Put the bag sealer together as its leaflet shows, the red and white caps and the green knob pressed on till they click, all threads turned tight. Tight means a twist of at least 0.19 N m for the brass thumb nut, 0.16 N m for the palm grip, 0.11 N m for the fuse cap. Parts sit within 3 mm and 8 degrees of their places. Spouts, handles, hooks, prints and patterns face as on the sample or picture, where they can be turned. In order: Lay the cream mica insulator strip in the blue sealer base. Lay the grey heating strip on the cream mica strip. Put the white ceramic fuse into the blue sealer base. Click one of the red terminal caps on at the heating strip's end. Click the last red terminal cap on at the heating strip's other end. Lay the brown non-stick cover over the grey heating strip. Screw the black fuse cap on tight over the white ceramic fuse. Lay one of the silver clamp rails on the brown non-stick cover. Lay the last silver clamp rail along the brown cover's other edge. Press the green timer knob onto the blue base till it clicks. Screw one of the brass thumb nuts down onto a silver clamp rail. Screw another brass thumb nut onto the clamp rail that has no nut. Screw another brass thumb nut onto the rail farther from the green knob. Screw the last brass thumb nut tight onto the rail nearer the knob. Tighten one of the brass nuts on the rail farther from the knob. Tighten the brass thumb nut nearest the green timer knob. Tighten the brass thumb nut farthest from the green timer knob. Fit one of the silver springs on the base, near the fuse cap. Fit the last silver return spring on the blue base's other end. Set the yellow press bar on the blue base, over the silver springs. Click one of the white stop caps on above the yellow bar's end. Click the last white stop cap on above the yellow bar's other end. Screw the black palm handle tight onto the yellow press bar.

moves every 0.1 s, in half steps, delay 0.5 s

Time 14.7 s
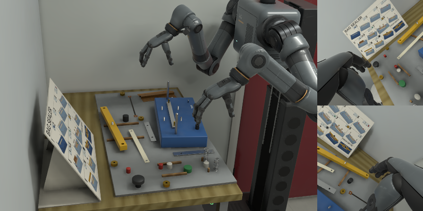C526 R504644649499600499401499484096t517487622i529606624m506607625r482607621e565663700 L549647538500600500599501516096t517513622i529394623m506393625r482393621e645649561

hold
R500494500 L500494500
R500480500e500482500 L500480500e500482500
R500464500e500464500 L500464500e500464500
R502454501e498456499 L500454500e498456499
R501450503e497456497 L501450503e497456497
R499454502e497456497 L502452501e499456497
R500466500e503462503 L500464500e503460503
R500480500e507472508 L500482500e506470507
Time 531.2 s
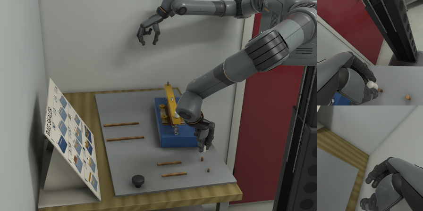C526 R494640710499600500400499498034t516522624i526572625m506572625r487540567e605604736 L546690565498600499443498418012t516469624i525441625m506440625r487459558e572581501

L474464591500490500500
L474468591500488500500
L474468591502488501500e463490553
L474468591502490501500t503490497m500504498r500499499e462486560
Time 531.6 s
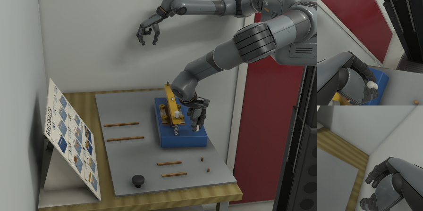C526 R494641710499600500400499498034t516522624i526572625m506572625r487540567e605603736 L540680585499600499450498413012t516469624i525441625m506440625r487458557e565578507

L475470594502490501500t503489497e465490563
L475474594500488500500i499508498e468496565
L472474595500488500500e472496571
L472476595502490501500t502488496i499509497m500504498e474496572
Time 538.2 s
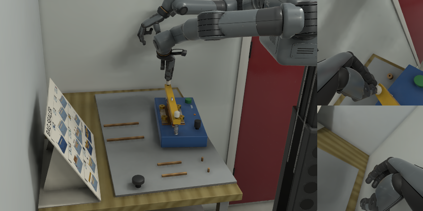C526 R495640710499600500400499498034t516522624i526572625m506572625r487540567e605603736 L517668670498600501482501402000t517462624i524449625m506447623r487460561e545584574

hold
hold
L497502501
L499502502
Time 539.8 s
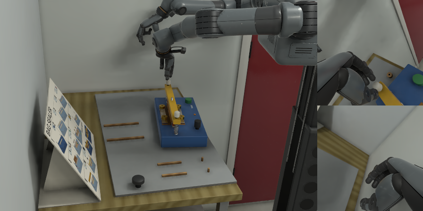C526 R494641710499600500400499498034t516522624i526572625m506572625r487540567e605603736 L516665667499600500483500401021t516472623i525434625m506434624r487460567e544581570

L481512397498480499500
L480514394500480500500e518482436
L483514393500480500500
L483514393498480499500
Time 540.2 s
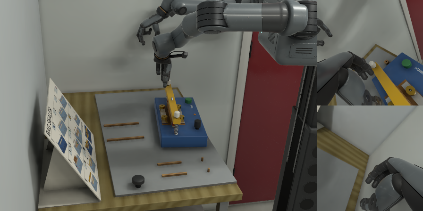C526 R494640710499600500400499498034t516522624i526572625m506572625r487540567e605603736 L512664646499600500497500400051t516487623i527420625m506419624r487460567e543572552

L482516395498480499500
L479518396500480500500e530498443
L481518397500480500500
L481518397498480499500
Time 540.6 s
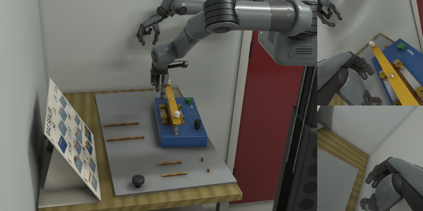C526 R494640710499600500400499498034t516522624i526572625m506572625r487540567e605603736 L507667620499600500515500401052t516488623i527419625m506419624r487460567e548565533

L482518395500480500500
L482520395500480500500e538518451
L480522394500480500500e533518460
L479522396498480499500
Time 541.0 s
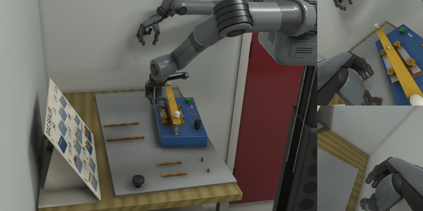C526 R494640710499600500400499498034t516522624i526572625m506572625r487540567e605603736 L503670599499600500528500404052t516488623i527419625m506419624r487460567e553565523

L481522397498478499500
L481524397500478500500
L480526399499480502500
L483530398499480502500e523528482
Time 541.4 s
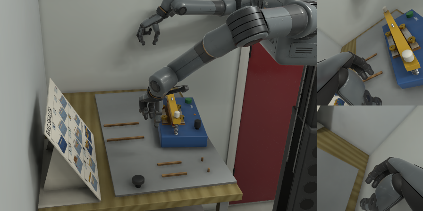C526 R494640710499600500400499498034t516522624i526572625m506572625r487540567e605603736 L499675573500600500544500410052t516488623i527419625m506419624r487460567e563570509

L482534400500480500500e518530489
L481538406500480500500
L485542427500484500500
L492538450500490500500
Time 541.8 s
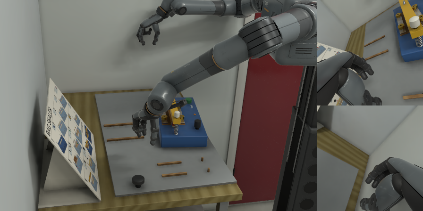C526 R494640710499600500400499498034t516522624i526572625m506572625r487540567e605603736 L495679553500600500557500418052t516488623i527419625m506419624r487460567e568574503

L497524477497494501500
L499506493
L499498502500500500500
hold
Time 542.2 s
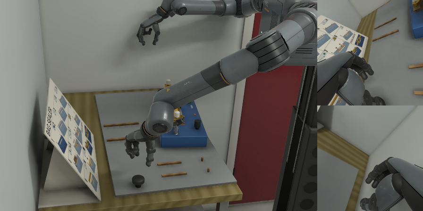C526 R494640710499600500400499498034t516522624i526572625m506572625r487540567e605603736 L490687531500600500569500428052t516488623i527419625m506419624r487460567e573582500

hold
hold
hold
L502498501
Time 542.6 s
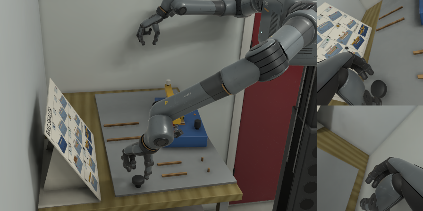C526 R494640710499600500400499498034t516522624i526572625m506572625r487540567e605603736 L489692524500600499573500431052t516488623i527419625m506419624r487460567e573587501

hold
L501498498
hold
hold
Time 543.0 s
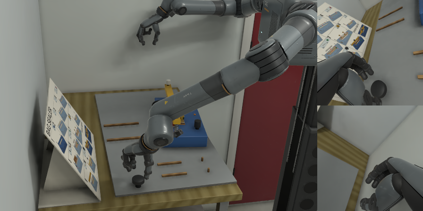C526 R494640710499600500400499498034t516522624i526572625m506572625r487540567e605603736 L489692524500600499573500431052t516488623i527419625m506419624r487460567e573588501

hold
L499516502
L498532505
L498536504
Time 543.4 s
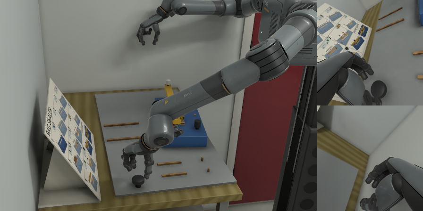C526 R494640710499600500400499498034t516522624i526572625m506572625r487540567e605603736 L489692524500600499573500431052t516488623i527419625m506419624r487460567e573587501

L498530499
L498520499
L502512501
L500504500499500502500
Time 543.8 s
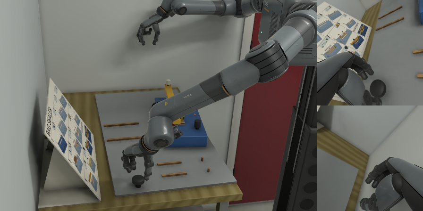C526 R494640710499600500400499498034t516522624i526572625m506572625r487540567e605603736 L489694524500600500573500431052t516488623i527419625m506419624r487460567e573589501

L500500500
hold
hold
Lt501496500i500503500m500503500
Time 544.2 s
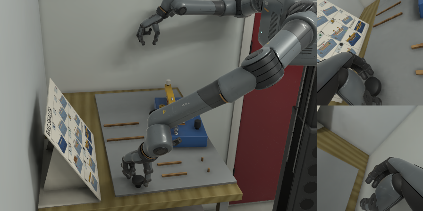C526 R494640710499600500400499498034t516522624i526572625m506572625r487540567e605603736 L489700525500600500573500431052t516488623i527419625m506419624r487460567e572594504

Lt501494500i500505500m500505500
hold
Lt500495500i500505500m500505500
Li500505500m500505500
Lt500497500i500505500m500505500
Lt500497500i500505500m500505500
